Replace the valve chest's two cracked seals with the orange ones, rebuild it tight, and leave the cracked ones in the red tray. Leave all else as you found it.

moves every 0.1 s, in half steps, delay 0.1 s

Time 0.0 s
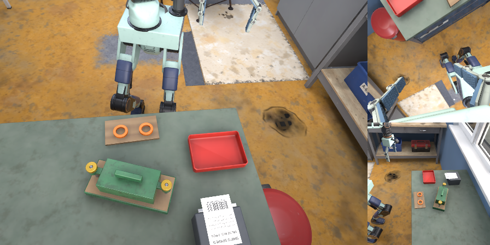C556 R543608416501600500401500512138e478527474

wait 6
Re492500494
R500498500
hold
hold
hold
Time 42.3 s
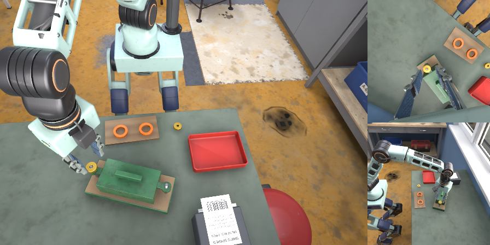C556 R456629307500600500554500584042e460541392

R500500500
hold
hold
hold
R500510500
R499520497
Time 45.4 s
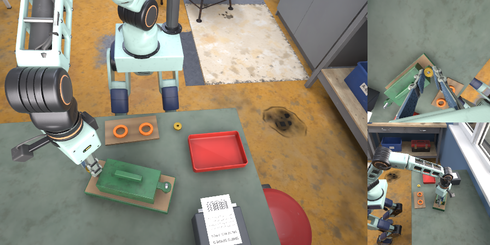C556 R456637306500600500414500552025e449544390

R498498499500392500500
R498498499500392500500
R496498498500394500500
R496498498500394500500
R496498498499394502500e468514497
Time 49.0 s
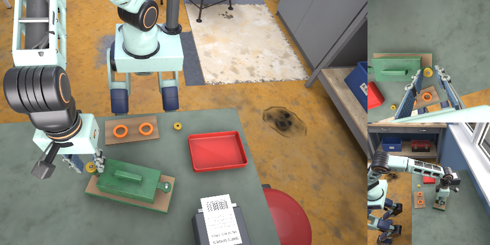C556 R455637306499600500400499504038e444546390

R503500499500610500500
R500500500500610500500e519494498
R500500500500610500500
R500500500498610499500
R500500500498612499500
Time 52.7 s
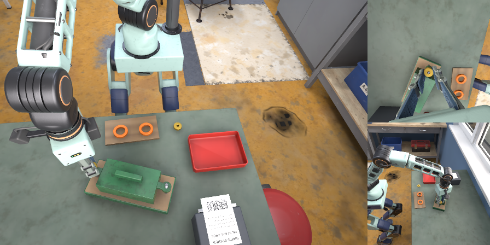C556 R456637306500600500445500584025e452544390

R495496497500388500500
R495496497499390502500
R495494497499388502500
R495494497499388502500e469512500
R495494497499390502500
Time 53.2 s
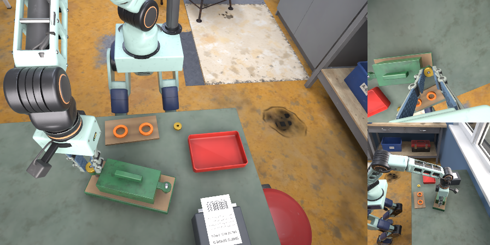C556 R456637306500600500400500494025e445546390

R495494497499388502500
R495494497499390502500
R495494497499388502500e467516499
R495494497499390502500
R495494497497388501500
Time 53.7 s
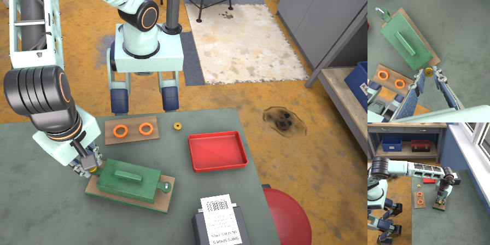C556 R456638306500600501454500411025e436550390

R495494497497388501500
R495494497499388502500e470524498
R494492499499388502500
R492492498497388501500
R492492498497394501500
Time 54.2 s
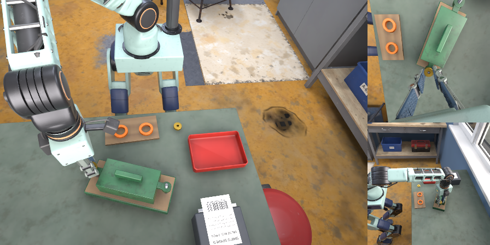C556 R456638306500600501554501416025e429556389

R492492498499430502500
R492492498499468502513
R492492498498488499500
R496496500
R502500501500500500500e496504498
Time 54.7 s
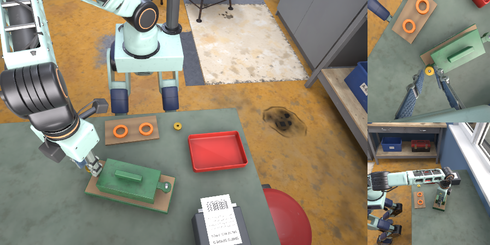C556 R455637306500600500591500458038e425559388

Re497504496
hold
hold
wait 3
R503500499
hold
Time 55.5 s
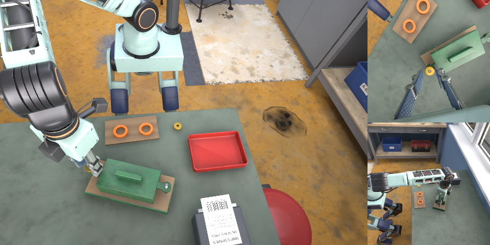C556 R455637306500600500591500458038e424559388

hold
hold
R500500500500546500500
R500500500500592500500
R502500501500608500500
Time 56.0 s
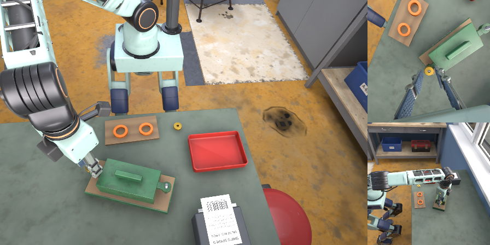C556 R455637306500600500578500438038e425558388

R500500500500612500500e527478505
R500500500500612500500
R500500500500612500500
R502500501500610500500
R500500500498612499500e525482504
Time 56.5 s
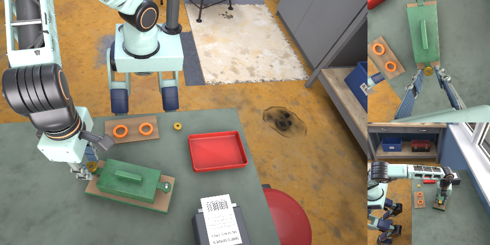C556 R455637306499600500486500401038e434552390

R500500500499612497500
R500500500501610498500
R503500499500610500500
R503500499500612500500
R502500501500612500500e524490501
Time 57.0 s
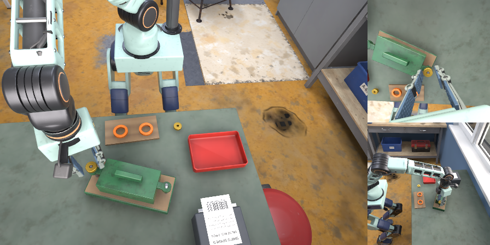C556 R456637306500600500407500463038e442547390

R500500500500610500500
R499500502500612500500
R500500500500612500500
R500500500500610500500
R500500500500612500500e520494501
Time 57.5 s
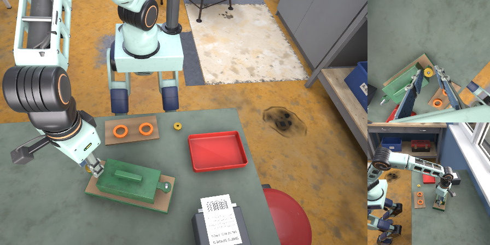C556 R455637306500600500421500562038e449545390

R502500501500612500500
R500502500500610500500
R500500500500610500500
R500500500499612502500
R500500500499612502500
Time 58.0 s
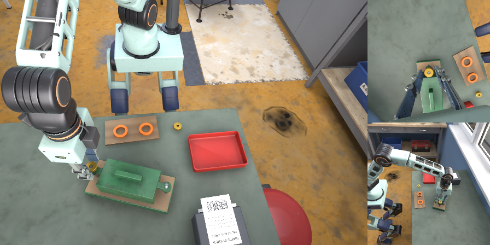C556 R455637306500600500514500599038e455543390

R502500501500610500500e515496501
R500500500498610499500
R500502500499604502500
R502500501499572502500
R500500500500532500462
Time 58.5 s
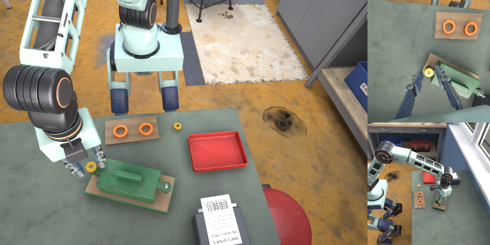C556 R456637306500600500591500542038e461542389

R498500499500510500500
R500502500500504500500
hold
hold
hold
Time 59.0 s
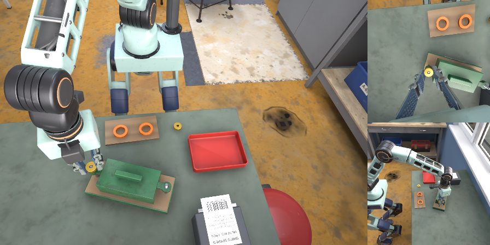C556 R456637306500600500594501534025e462542389

hold
hold
R500500500500452500500
R500500500502406501500
R500500500502390501500e473504500
R498498499500390500500
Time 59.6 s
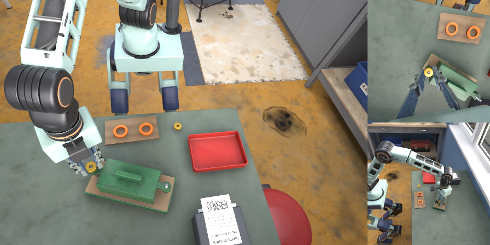C556 R456637306499600500577501564025e461542390

R498498499501388498500
R498498499500390500500
R498498499500388500500
R498498499502388501500
R496498498502390501500e471510499
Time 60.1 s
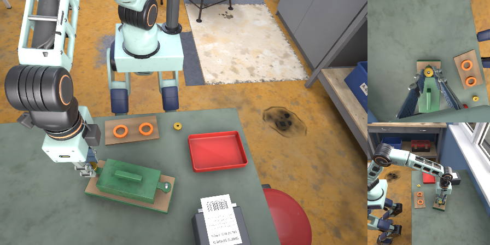C556 R456637306500600500484500599025e454543390

R496498498502388501500
R496498498500390500500
R496498498500388500500
R497496496500388500500
R497496496500390500500e470512498
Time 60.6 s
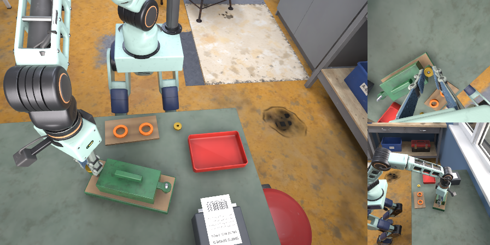C556 R456637306500600500407500536025e447545391

R497496496499390502500
R497496496499388502500
R497496496499388502500
R497496496499388502500e469516500
R496496498499388502500
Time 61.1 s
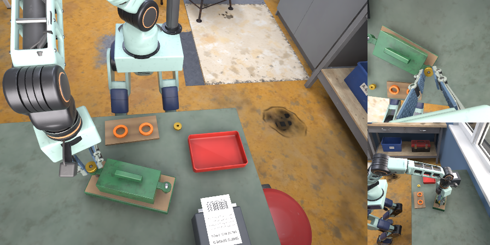C556 R456637306500600500422500437025e440548390

R496496498499390502500
R496496498499390502500
R496496498500390500500e468522497
R496494498497390501500
R496494498497390501500
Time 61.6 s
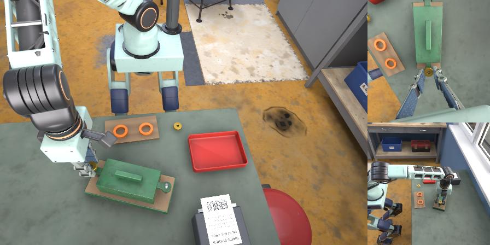C556 R456637306500600501516501401025e432553389

R495494497499388502500e469526495
R495494497499396502500
R494494499500430500500
R494494499500466500513
R494494499499488502500
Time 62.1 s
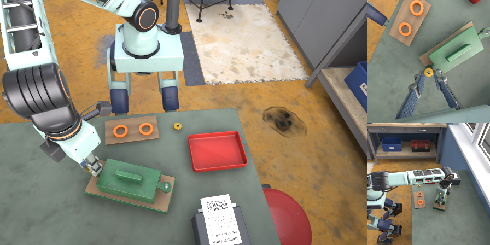C556 R456637306500600501588500453025e425559388

hold
R503500499500500500500
hold
hold
hold
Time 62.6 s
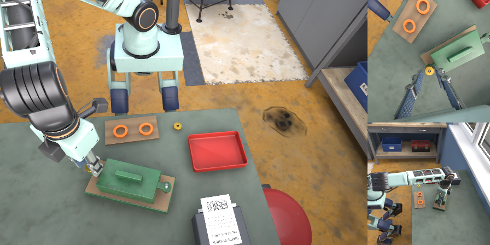C556 R455636306499600500591501458038e425559388

R500502500500546500500
R502502501498592499500
R502498501498610499500e525476508
R500498500501612498500
R500500500501612498500
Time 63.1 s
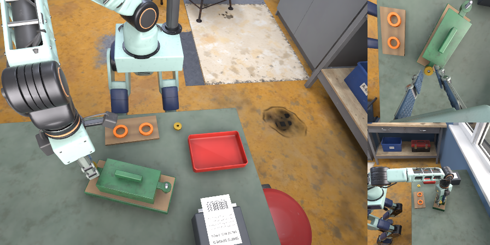C556 R455636306500600500546500411038e429555389

R503500499500610500500
R502500501500610500500
R500500500500610500500e525482504
R500500500500612500500
R500500500500610500500
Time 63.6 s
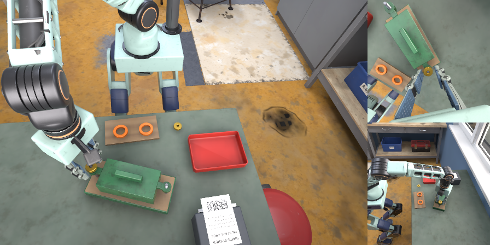C556 R455636306500600500447500415038e437550390

R502500501500610500500
R500500500498612499500e524488501
R500500500498612499500
R502500501501610498500
R502500501500610500500
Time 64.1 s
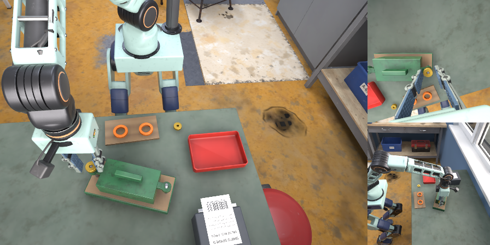C556 R455636306500600500400500504038e444546391

R500500500500612500500
R500500500500612500500e521494499
R500500500500612500500
R500502500500610500500
R502500501500612500500
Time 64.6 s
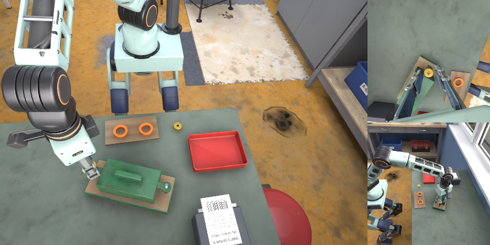C556 R455636306500600500453500588038e451544390

R500500500500612500500
R500500500498612499500e518496500
R500500500499610502500
R500500500499610502500
R503500499500610500500
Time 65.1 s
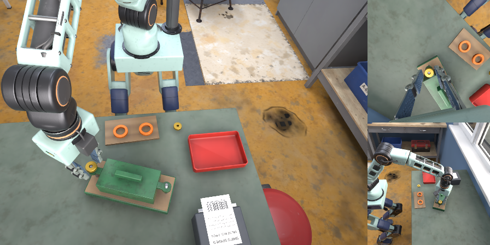C556 R455636306500600500553500585038e458543390

R500502500500604500500
R500502500500570500500
R500500500500534500462
R499500502500512500500e495500502
R500500500
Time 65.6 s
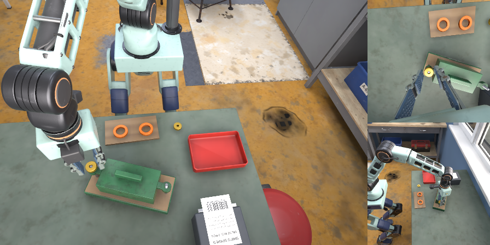C556 R455636306500600500594500535032e462542389

hold
R500500500499500502500
hold
hold
R500500500500454500500
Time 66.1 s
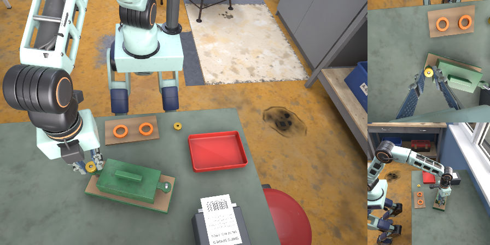C556 R455637306500600500594500534025e462542389

R500500500500406500500
R500498500500388500500
R498498499500388500500
R498498499500390500500e472504502
R498498499500388500500
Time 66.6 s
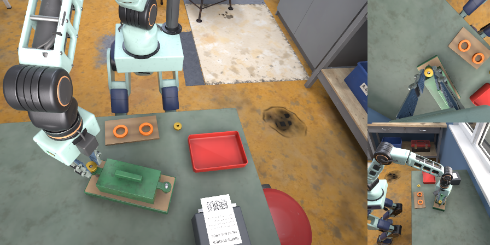C556 R456637306500600500535500594025e458542390

R498498499500390500500
R498498499500388500500
R498498499500388500500
R498498499500388500500e473508500
R498498499500390500500
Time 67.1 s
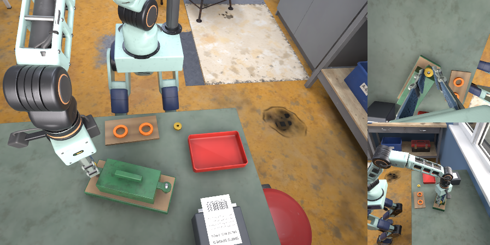C556 R456637306500600500436500577025e452544390

R498496499500390500500
R498496499500388500500
R498496499499390502500e471510499
R498496499499390502500
R496496498500390500500
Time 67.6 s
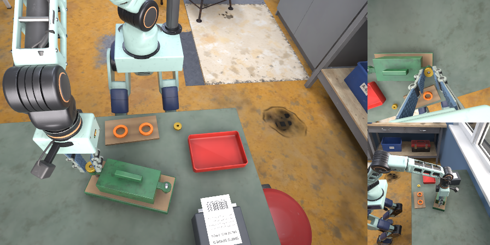C556 R456637306500600500401500484025e444546390

R496496498499390502500
R496496498499388502500e470514498
R496496498499390502500
R496496498499390502500
R495494497499388502500
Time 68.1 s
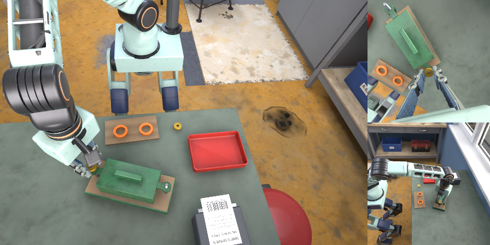C556 R456637306500600500464500407025e437550390

R495494497499388502500e467522499
R495494497497390501500
R495494497497390501500
R495494497499390502500
R495494497499396502500
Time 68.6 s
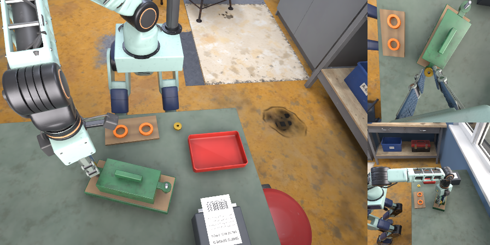C556 R456637306500600501563500422025e429555389

R495494497497430501500e479518498
R493494496497464501513
hold
hold
R499500502500500500500
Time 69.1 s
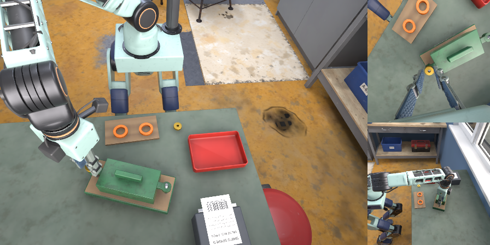C556 R455636306500600500591500458037e425559388

R504502502
hold
hold
R500500500
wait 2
R500500500500542500500
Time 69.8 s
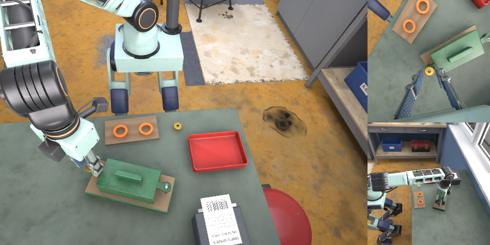C556 R455636306500600500591500458038e425559388

R500500500500586500500
R502500501500602500500
R500500500500604500500
R500500500501604498500e522482505
R501500498499602497500
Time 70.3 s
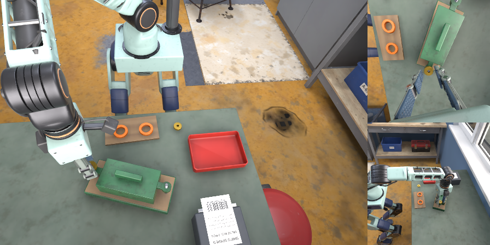C556 R455636306499600500533500405038e431554389

R500500500500602500500
R502500501500602500500
R502500501500602500500e525484504
R500500500500602500500
R500500500500602500500
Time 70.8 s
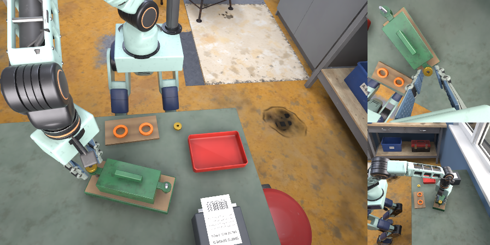C556 R455636306500600500441500419038e437549390

R500500500500604500500
R500500500500602500500e521490502
R501500498500604500500
R502500501500602500500
R502500501500602500500
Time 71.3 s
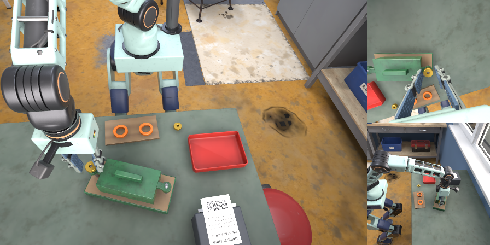C556 R455636306500600500400500503038e444546390

R500500500500602500500
R500500500498602499500e517494502
R500500500498604499500
R499500502500602500500
R500500500500602500500
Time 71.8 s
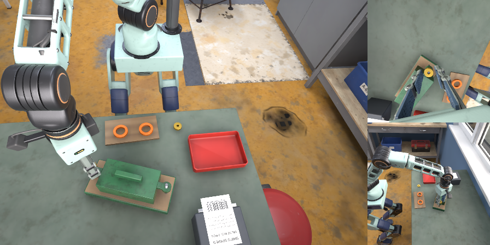C556 R455636306500600500446500584038e451544390

R500500500500602500500
R500500500500602500500
R500500500500596500500e514496498
R502500501500568500500
R500500500500534500462
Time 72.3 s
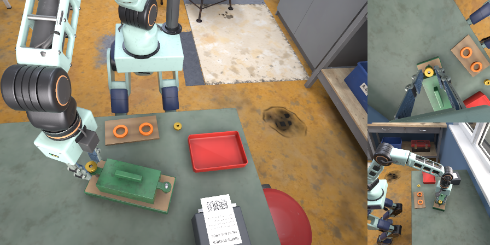C556 R455636306500600500534500594038e457543390

hold
R500500500500502500500
hold
hold
hold
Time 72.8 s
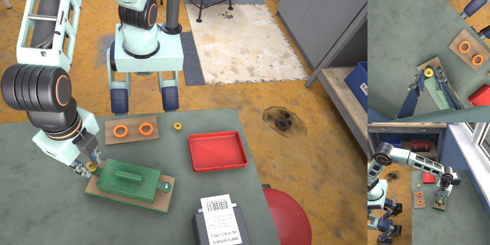C556 R456636306500600500542500591025e457543390

hold
R500500500500456500500
R500500500500410500500
R498498499500392500500
R498498499500392500500e474506502
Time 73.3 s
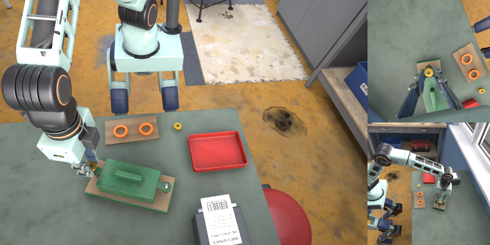C556 R456636306500600500501500600025e456543390

R498498499500394500500
R498498499500394500500
R498496499500392500500
R498496499500392500500
R498496499500392500500e472508502
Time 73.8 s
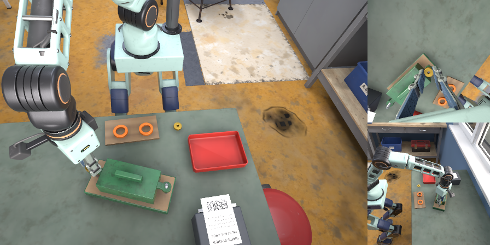C556 R456636306500600500416500554025e450544390

R498496499500392500500
R498494499500394500500
R496494498500392500500
R496494498500392500500e469512500
R496492498499394502500
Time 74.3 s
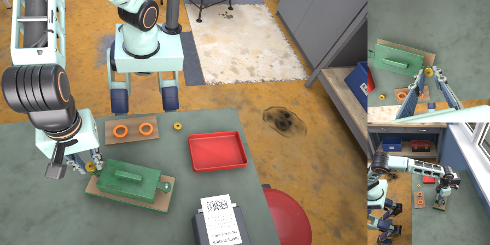C556 R456636306500600500409500458025e443546390

R496492498499394502500
R496492498500394500500e470516501
R496492498500392500500e469518500
R495490497497392501500e470518498
R495490497497392501500e471518499
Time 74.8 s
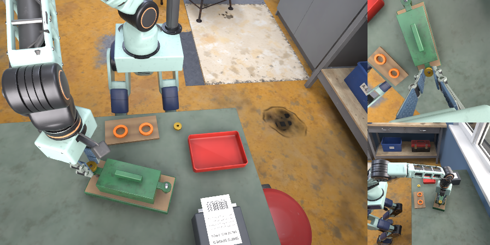C556 R456636306500600501488501401025e435551390

R495490497499394502500e474520498
R495490497497394501500e472520497
R494496499499400502500e474520498
R494500499499438502500
R495502497500478500500
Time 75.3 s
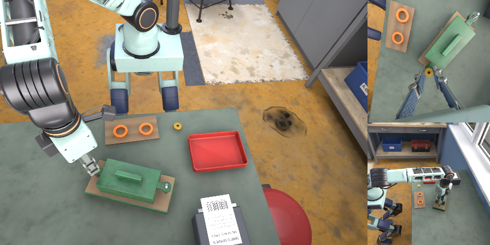C556 R456635306500600500573500432025e428556389

hold
hold
R494486499
R488474501499506502500
R468474501499522502500
